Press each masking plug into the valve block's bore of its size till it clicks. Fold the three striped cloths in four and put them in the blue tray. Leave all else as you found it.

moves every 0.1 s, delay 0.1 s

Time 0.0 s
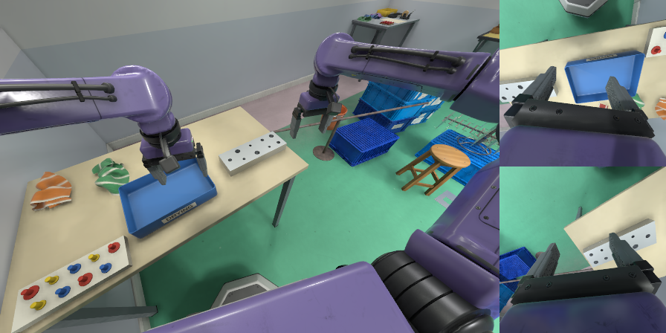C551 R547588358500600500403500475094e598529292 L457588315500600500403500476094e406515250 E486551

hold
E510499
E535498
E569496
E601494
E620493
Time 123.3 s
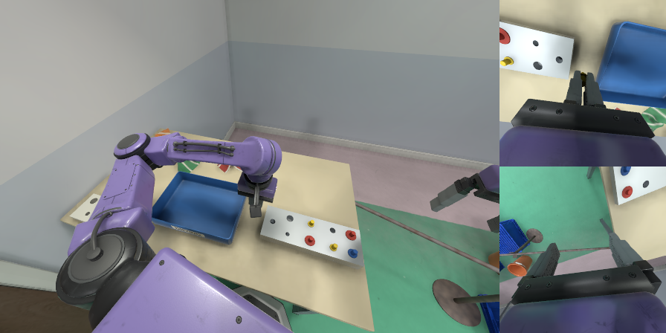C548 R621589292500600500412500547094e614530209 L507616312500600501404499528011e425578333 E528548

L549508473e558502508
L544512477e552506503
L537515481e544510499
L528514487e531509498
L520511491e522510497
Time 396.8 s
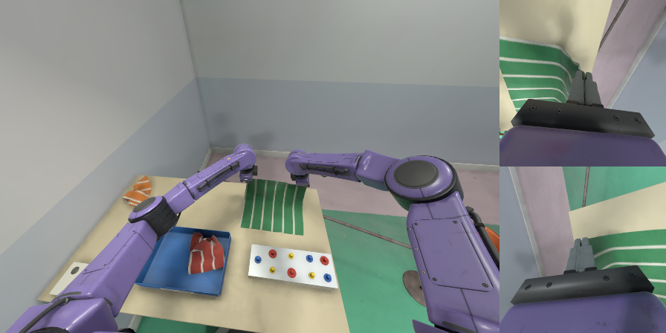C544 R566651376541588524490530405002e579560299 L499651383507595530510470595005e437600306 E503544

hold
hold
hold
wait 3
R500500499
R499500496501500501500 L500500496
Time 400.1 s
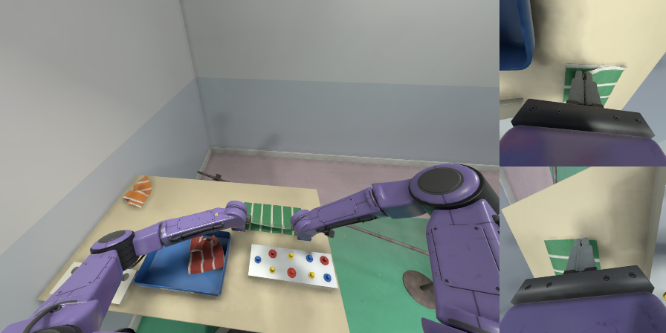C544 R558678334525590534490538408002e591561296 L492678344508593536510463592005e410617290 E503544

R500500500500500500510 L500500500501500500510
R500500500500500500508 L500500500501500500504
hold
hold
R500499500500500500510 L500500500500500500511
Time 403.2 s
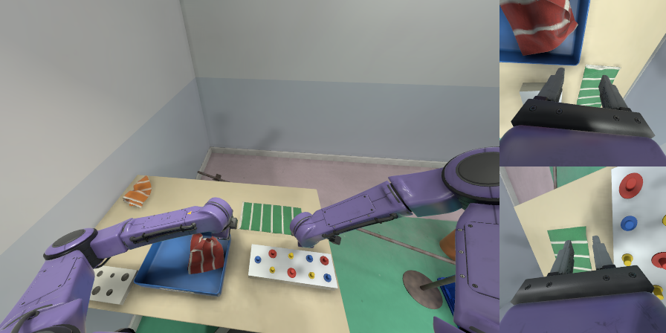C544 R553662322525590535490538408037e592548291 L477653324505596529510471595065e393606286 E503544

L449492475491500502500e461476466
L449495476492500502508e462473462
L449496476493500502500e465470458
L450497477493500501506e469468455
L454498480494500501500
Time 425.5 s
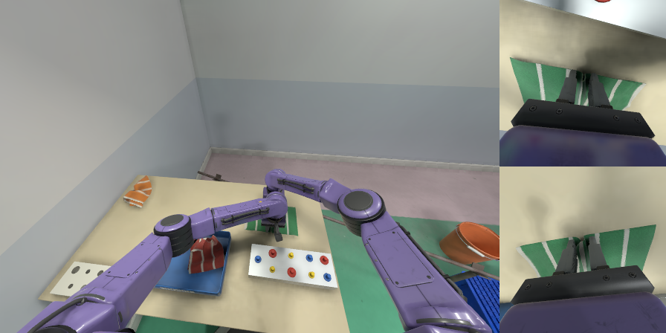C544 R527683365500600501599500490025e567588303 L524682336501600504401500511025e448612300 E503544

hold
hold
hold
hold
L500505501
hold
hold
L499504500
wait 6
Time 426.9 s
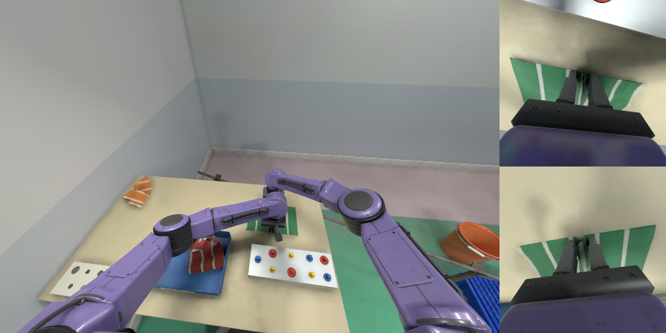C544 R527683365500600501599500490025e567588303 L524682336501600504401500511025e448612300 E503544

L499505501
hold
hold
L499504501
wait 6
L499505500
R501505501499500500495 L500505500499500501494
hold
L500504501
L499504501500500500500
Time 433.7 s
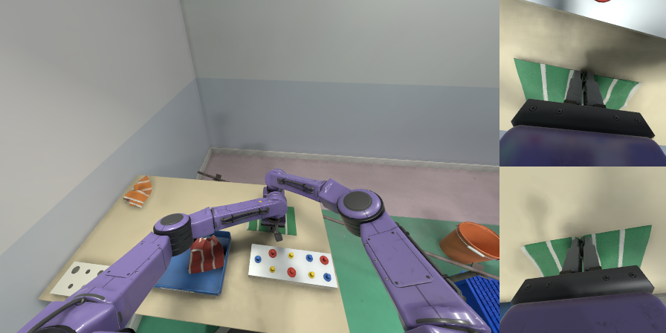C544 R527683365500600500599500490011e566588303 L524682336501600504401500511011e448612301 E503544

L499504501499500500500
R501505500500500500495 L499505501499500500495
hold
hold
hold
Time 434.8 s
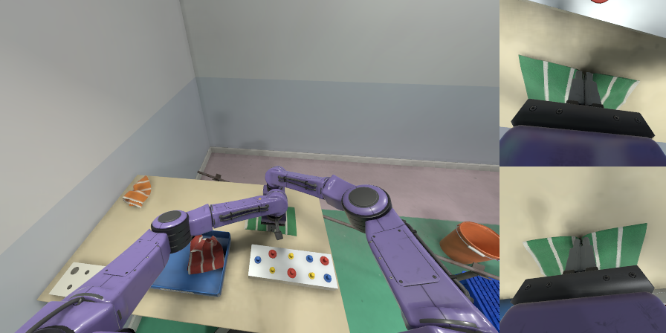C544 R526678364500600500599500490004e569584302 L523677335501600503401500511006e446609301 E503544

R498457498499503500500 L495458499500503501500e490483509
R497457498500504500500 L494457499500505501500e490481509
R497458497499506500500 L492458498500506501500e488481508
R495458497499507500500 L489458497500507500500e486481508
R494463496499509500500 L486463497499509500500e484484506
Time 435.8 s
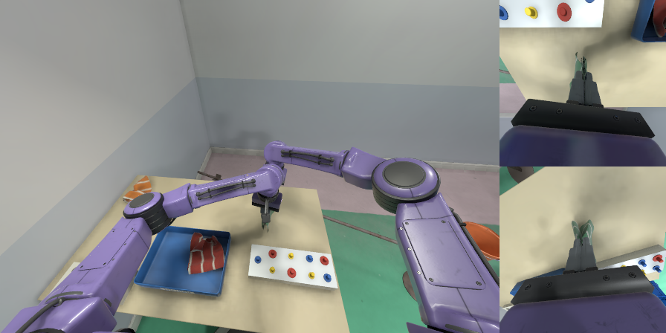C544 R523645361501600500594499466004e573562301 L514645333502600503406501534005e433597307 E503544

R489485489499517499500 L473485498499517499500e474497497
R488486488499517499500 L472486497499517499500e473500495
R488488487500517499500 L471488497499517499500e474501494
R488489487500517499500 L471489497500516500500e474500493
R488490487499517499500 L472491497500516500500e475500492
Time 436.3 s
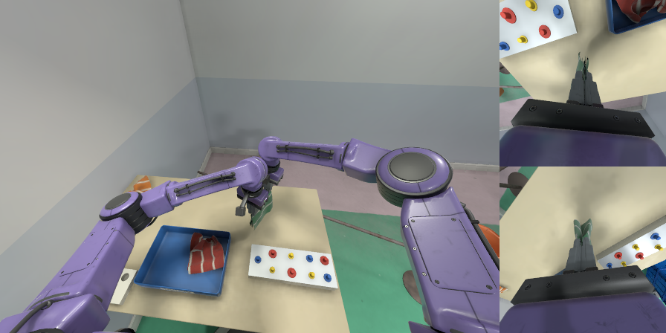C544 R518638356502600498582498442004e571555300 L502637332504600501419502558005e421595305 E503544

R487492486499517500500 L473492498500516500500e477500492
R487494486499517499500 L474494498499517500500e478502491
R487495486499517499500 L475495498499517500500
R487496486499517499500 L477496498498517500500
R486497485499517500500 L478497498498517500500
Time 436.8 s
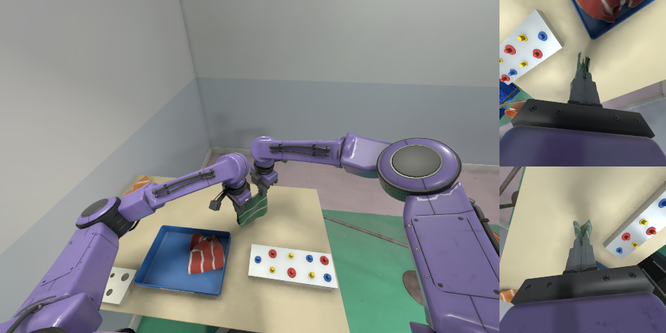C544 R512634350503600497563496423004e568549298 L489634331505600500436503577003e410596302 E503544

R487497485498517500500e493493498 L479497498498517500500
R486497485498517500500e493494498 L478497498499517500500
R486497484498517499500 L479498498498517499500
R485498483498517499500 L479498498498517500500
R485498483498517499500 L479498499498516500500e487503491
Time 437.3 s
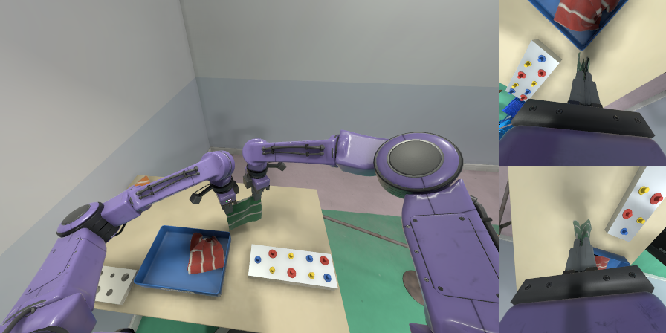C544 R505633343502600494541494409004e564545297 L479633331505600496459505591003e402596298 E503544

R484498482498517500500 L480498499499516500500e488504491
R484498482499517500500 L481498498499517500500e489504491
R484498482499517500500 L481498499499517500500
R484499481498517500500 L481499498498517500500
R484499481498516500500 L481499499498516500500
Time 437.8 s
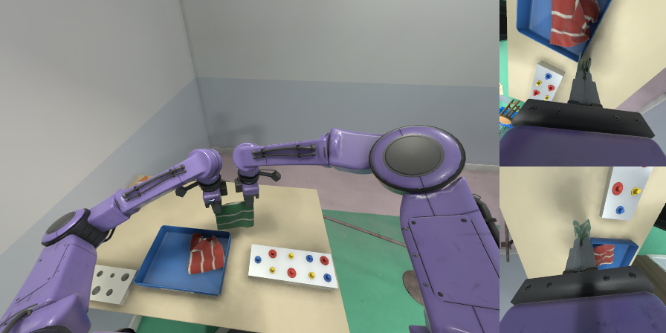C544 R498632335501600492515492401004e559541295 L470632330504600493485508599003e397597294 E503544

R485499483498515500500 L483499499498515500500
R487499485499513500500 L486499500499513500500
R490499488499510500500 L490500499499511500500
R492500491499507500500 L493500499499508500500
R496500495499504500500 L496500500
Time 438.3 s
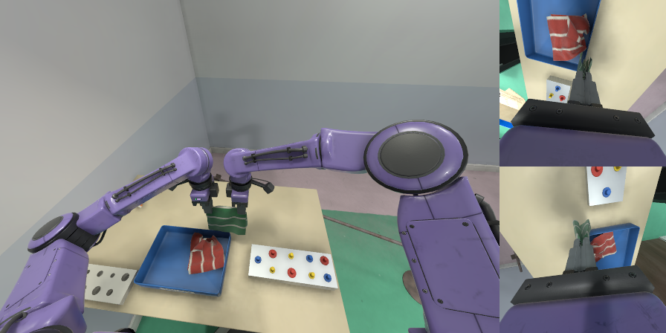C544 R492632328499599490493490401004e554537293 L463631330502599490507510599003e393596291 E503544

R498500498 L498500500
R500500500500501500500
hold
hold
hold
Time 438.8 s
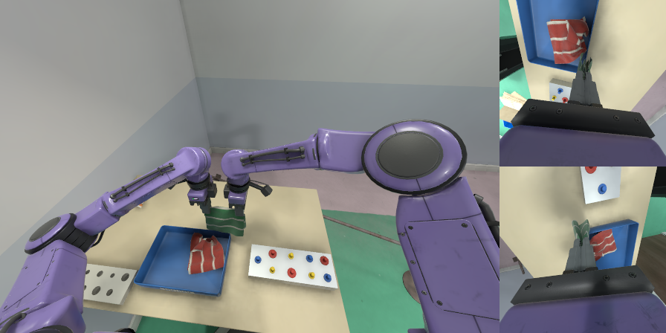C544 R491632327499599489489489401004e553537292 L462631330502599489510511599003e393596290 E503544

hold
hold
hold
hold
B498500500
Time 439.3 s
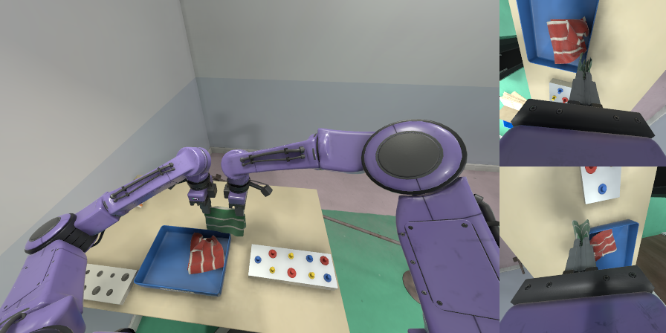C544 R491632327499599489489489401004e553537292 L462632330502599489510511599003e393596290 E503544

B488500500
B473500499
B458500495
B449501492
B448501493
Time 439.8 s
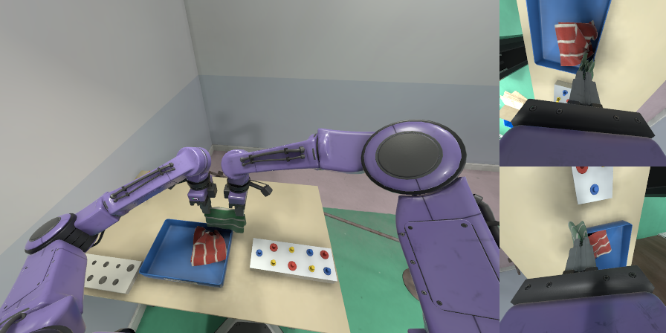C545 R491632326499599488489488401004e553537290 L462632329502599488510512599003e393596288 E503544

B455501495
B468501496
B485501497
B497501502
B502501513
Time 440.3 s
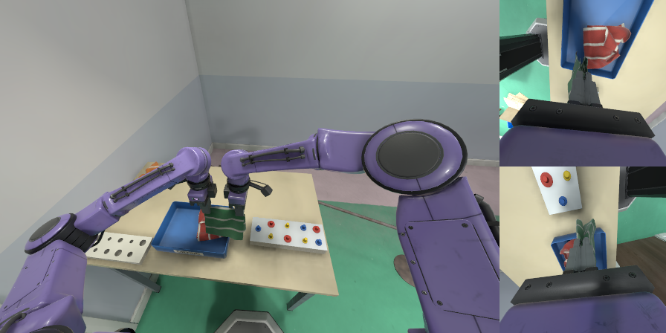C544 R491631328499599490489490401004e553537294 L462631330502599490510510599003e393596292 E503544

B502501526
B501501537
R497498497 L497499497501500499500 B501501546
B502501553
R499500500 B502501560
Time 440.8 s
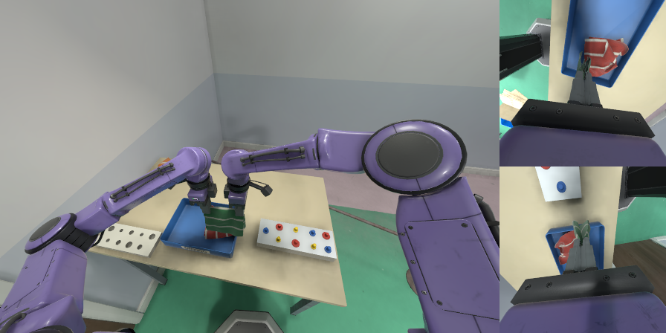C544 R491632327499599489489489401004e553537293 L461631330502599489510511599003e392596291 E503544

L500500501 B502501566
B503501572
B503501576
B503501580
R499500500500499500500 B503501582
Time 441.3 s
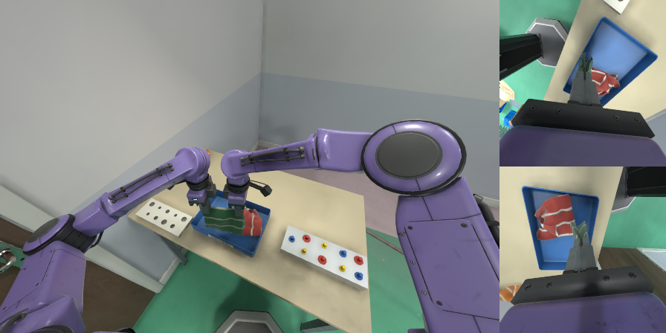C544 R490632327499599489489489401004e553537292 L461631329502599489511510599003e392596290 E503544

L500500500 B503501583
B503501582
B503501581
B503501578
B502501573
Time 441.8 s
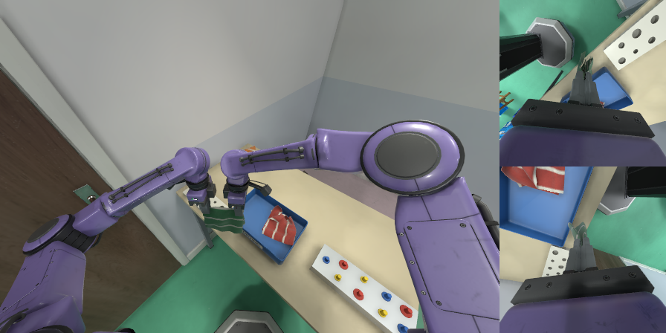C544 R490632327499599489489489401004e553537292 L461632330502599489511510599003e392596290 E503544

B502501567
B502501561
B502501554
L501500500 B501501546
B501501537
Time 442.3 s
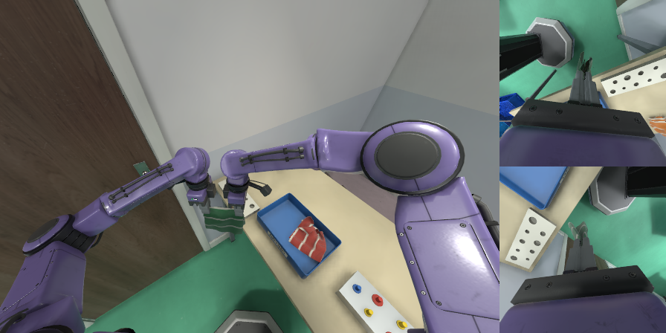C544 R490632327499599489489489401004e553537292 L461632330502599489511510599003e392596290 E503544

R502499499 L502499500 B501501527
L502499500 B500501517
B501501507
R502500500 L502500500 B509501501
B523501499
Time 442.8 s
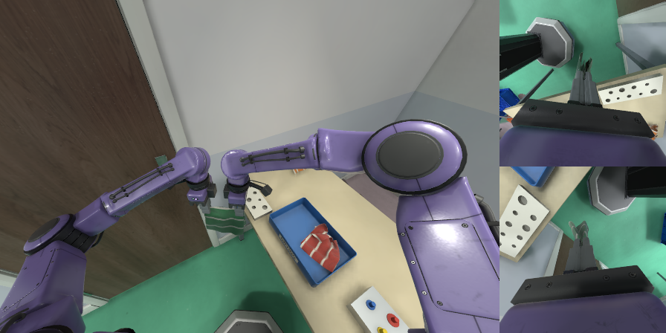C544 R491632327499599489489489401004e553537292 L462631330502599489511510599003e392596290 E503544

R500502503500500500500 B539501496
B550500492
B555500492
R501501503 B553500493
B545500494
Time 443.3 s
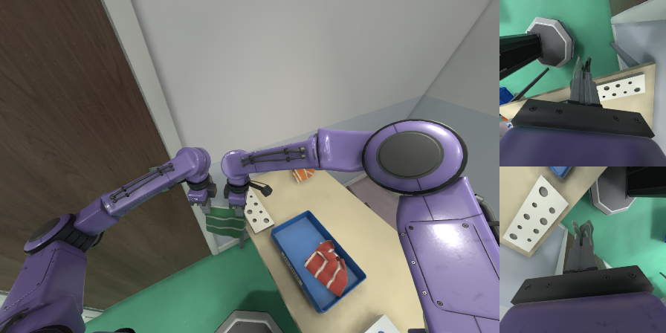C544 R491632327499599489489489401004e553537291 L462632329502599489511510599003e393596289 E503544

B531500493
B514500494
B503500491
B499500487
B500500479
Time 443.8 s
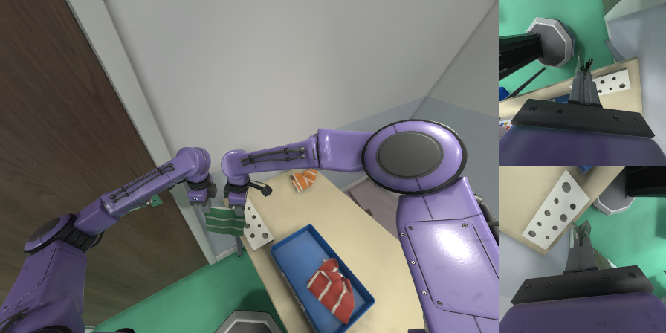C544 R491632326499599489489489401004e553537291 L462632329502599489511511599003e393596289 E503544

R501500501 B502500470
R501501503 L501501503 B504499460
B504499450
R502500500 B504499441
L502499498 B504499434
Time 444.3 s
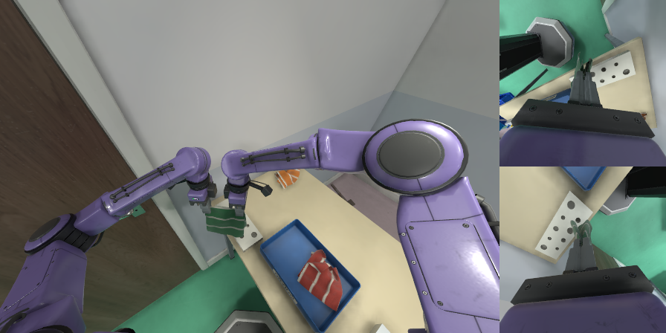C544 R491632327499599489489489401004e554537291 L462632330502599489511510599003e393596290 E503544

B505499429
R501500500500501500500 L501500500 B506499424
L501501501500501500500 B506499420
B506499417
B506499416
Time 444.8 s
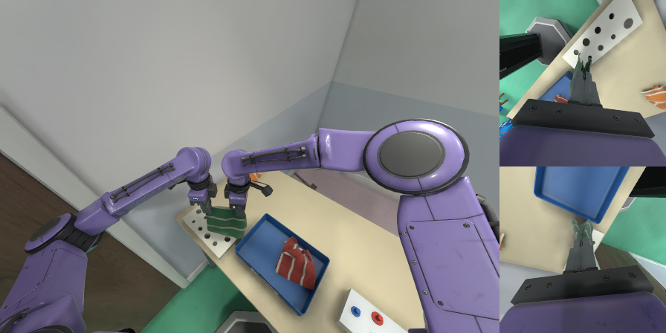C544 R491632327499599489489489401004e554537292 L462632330502599489510510599003e393596290 E503544

B506499417
B506499418
B506499421
B506499424
B505499429
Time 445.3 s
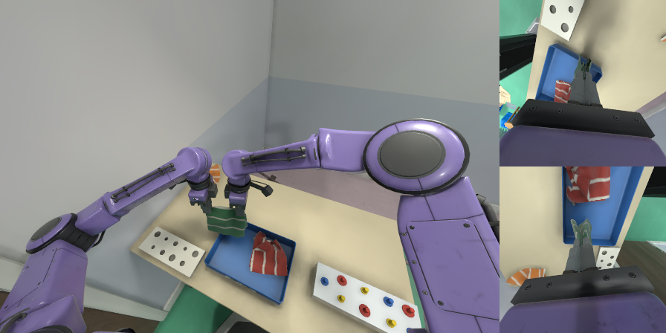C544 R491632327499599489489489401004e553537292 L462632330502599489511510599003e393596291 E503544

B504499436
L500499499 B504499443
R499499499 L499499499 B504500451
B503500460
B502500469
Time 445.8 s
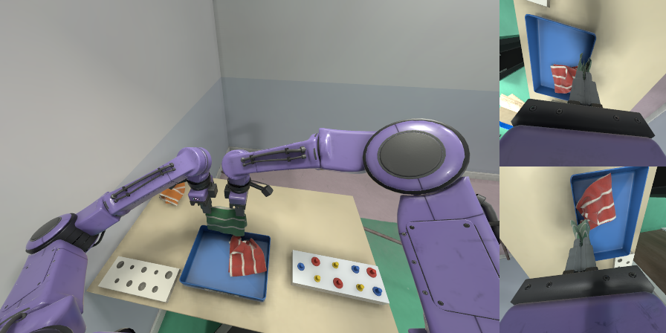C544 R491632327499599489489489401004e553537292 L462631330502599490511510599003e392596291 E503544

L499500499 B501500478
R499500499 B501500488
L498499499
hold
R499500500 L499500500
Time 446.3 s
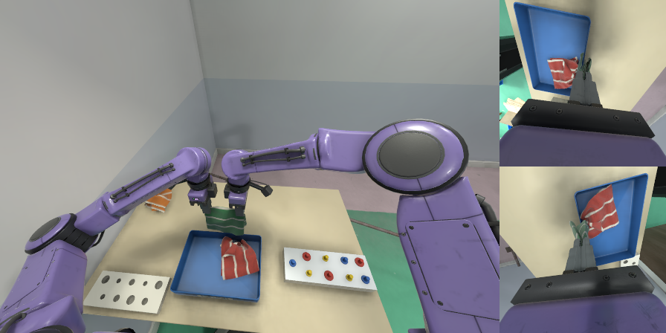C544 R491632327499599489489489401004e553537292 L462631330502599490511510599003e392596290 E503544

hold
hold
hold
hold
hold
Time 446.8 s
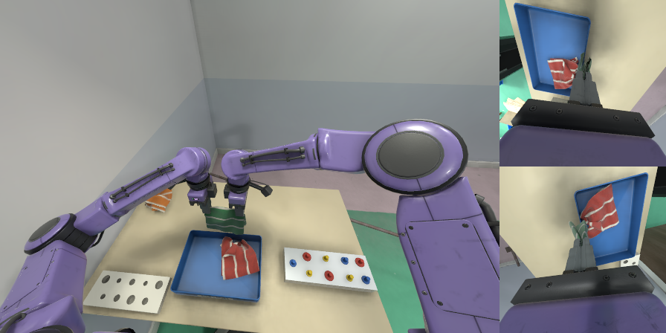C544 R491632327499599489489489401004e553537292 L462632330502599490511510599003e392596290 E503544

hold
hold
hold
hold
hold
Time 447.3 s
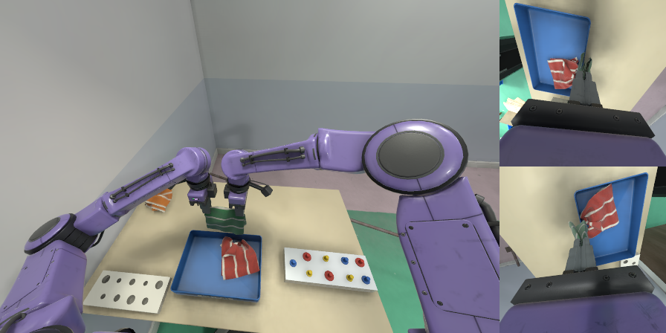C544 R491632327499599489489489401004e553537292 L462632330502599490511510599003e392596290 E503544

hold
hold
hold
hold
hold
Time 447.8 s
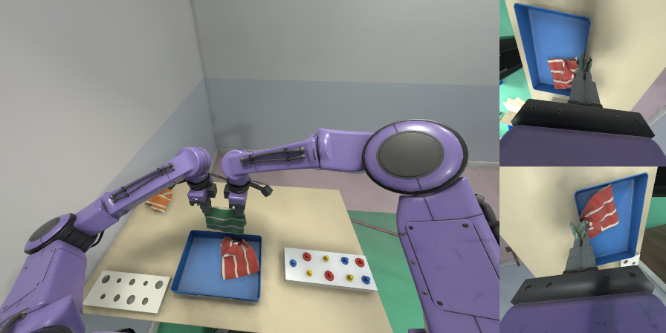C544 R491632327499599489489489401004e553537292 L462632330502599490511510599003e392596290 E503544

hold
hold
hold
hold
hold
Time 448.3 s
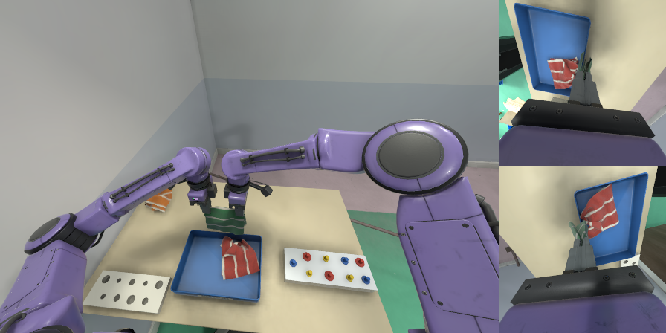C544 R491632327499599489489489401004e553537292 L462632330502599490511510599003e392596290 E503544

hold
hold
hold
hold
R497500497498500500500 L497500496498500500500
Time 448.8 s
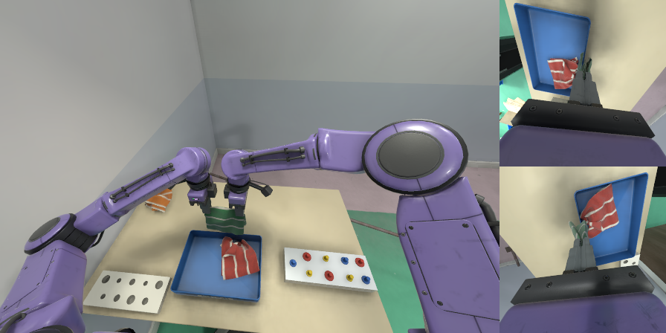C544 R491632327499599489489489401004e553537292 L462632330502599490511510599003e392596290 E503544

R494500493496500500500 L494500493496500500500
R490500488493500501500 L490500488493500501500
R487500484491500501500 L487501484491500501500
R485501480488499501500 L485501479488499501500
R483503476486499501500 L483502477486499501500
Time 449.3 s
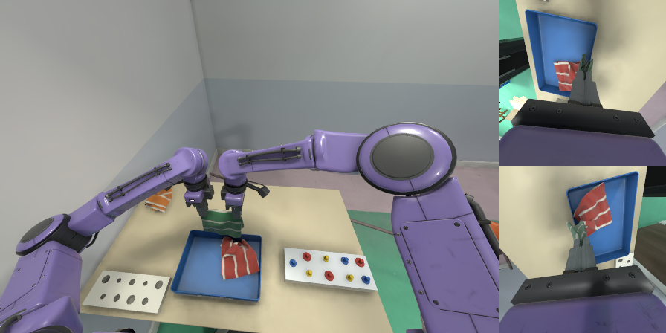C544 R488632323498598482489482402004e552539293 L459632326501598482511517598003e390594289 E503544

R482503475485499502500 L482503475484499501500
R482504475485499502500 L482504475484499501500e490495491
R483504476485499502500 L483505475484499502500e491495492
R483505476485500502500 L483505476484500502500e492497492
R483506475485500501500 L483507476484500502500
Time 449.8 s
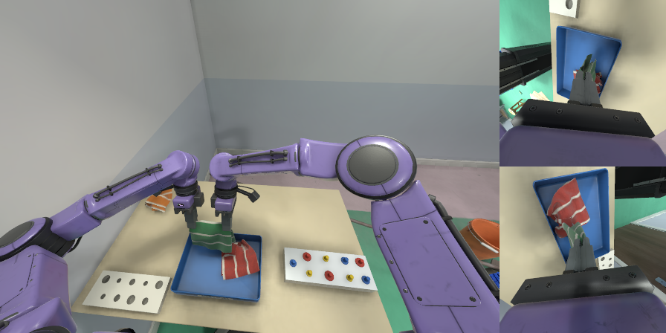C544 R480633312496592461492460409004e547546296 L451633315500592461508539592003e385591285 E503544

R484508475485500501500 L484508475484500501500
R485511476485500501500 L484511475485500501500
R486513477485500502500 L486513477485500501500
R490517480485500502500 L490517481486500502500
R494520484487500502500 L494520485487500502500
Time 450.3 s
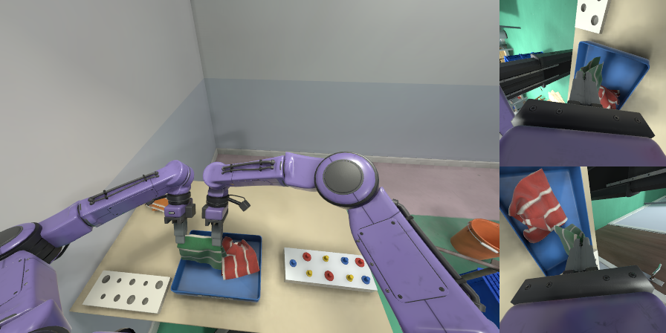C544 R473638302495580440493440420004e542557299 L443638304499580440507560580003e382590281 E503544

R498523489491500501500 L498522489491501501500
R499523493495500501500 L499522493495500500500
R500520496 L500519496497500500500
R500515498499500500500 L500515497
R500508499499500500500
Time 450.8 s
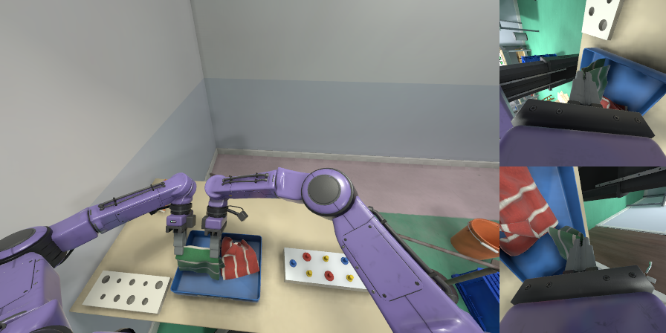C544 R471647296493571430494430429004e539568300 L442647299497571430507570571003e383594281 E503544

hold
hold
L500500500
hold
hold
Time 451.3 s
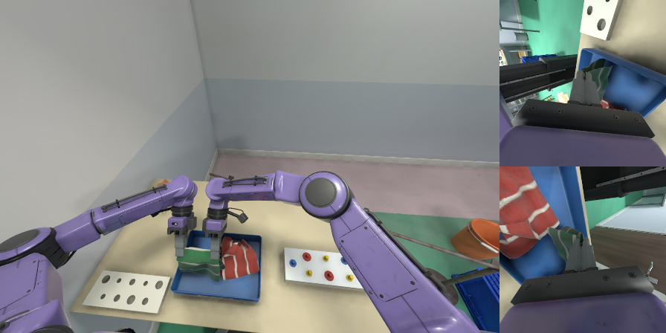C544 R471649296494571430494429430004e539570300 L442649299497571429507571570003e383595281 E503544

hold
hold
hold
hold
hold
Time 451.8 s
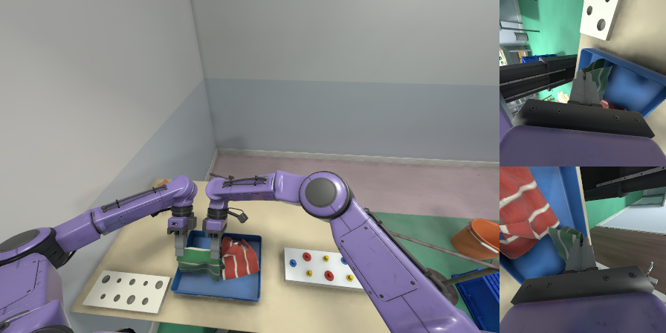C544 R471649296494571430494429430004e539570300 L442649299497571429507571570003e383595281 E503544

hold
hold
hold
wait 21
R500499497 L500498497
R500497493 L500497493
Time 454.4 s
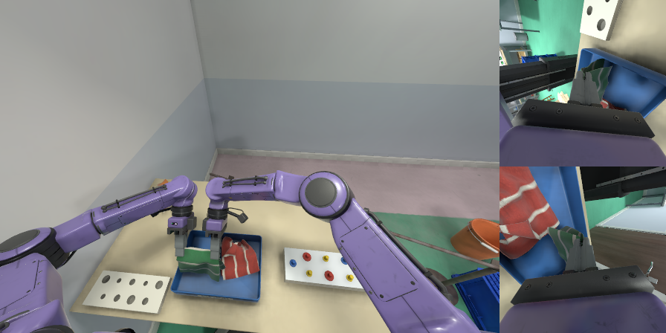C544 R471649296494571430494429430004e539570300 L442649299497571429507571570003e383595281 E503544

R499496489501500500500 L500495489501500500500
R499495485 L499495485
R499496483502500500500 L498497483501500500500
R499498483 L498499482501500500500
R499501483502500499500e503494500 L499501483502500500500
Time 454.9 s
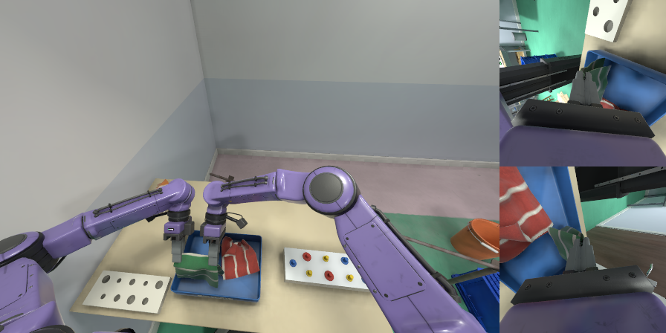C544 R470648291494572431494431428004e540566300 L441648293497572431507569572003e380594278 E503544

R499503484 L499502484502500500500
R499503485502500500500 L499503486502500500500
R499503489 L499504489
R499502494
R500501497 L500501497
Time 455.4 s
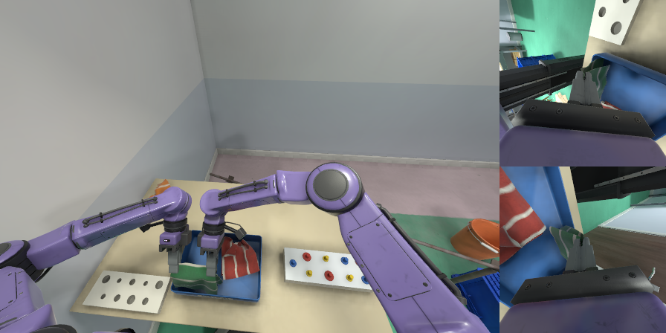C544 R470649284494574433493433426004e541564300 L441649287497574433507567574003e377593273 E503544

hold
hold
hold
R500500500
hold
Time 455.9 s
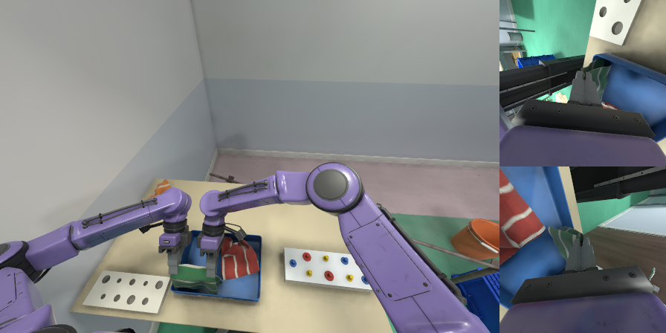C544 R470649284494574433494433426004e541563300 L441649286497574433507567574003e377593273 E503544

hold
hold
hold
hold
hold
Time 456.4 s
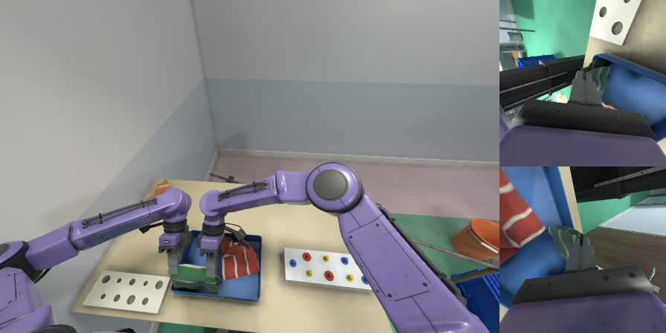C544 R470649284494574433494433426004e541564300 L441649286497574433507567574003e377593273 E503544

hold
hold
hold
hold
R500502501 L500502502501500500500
